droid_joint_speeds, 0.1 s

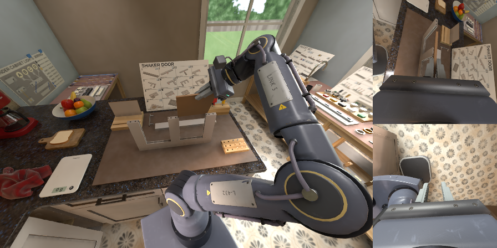R joints -46 -40 -32 127 141 -96 -160, 201 -331 1125, -1 0 -100, 0 -100 0, 32. L joints -57 56 -136 88 -5 90 100, 219 426 1342, -52 51 -69, 23 86 46, 6. Torso joints 578. Base. Head 65 45. Camera 5 73 1595, 30 65 -70, 91 -42 0

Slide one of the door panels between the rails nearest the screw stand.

[0.00, 0.00, 0.00, 0.00, 0.00, 0.00, 0.00, 0.71, -0.02, -0.01, -0.03, 0.04, -0.01, -0.04, -0.01, 1.00, 0.000, 0.000, 0.000, 0.00, 0.00, 0.00]
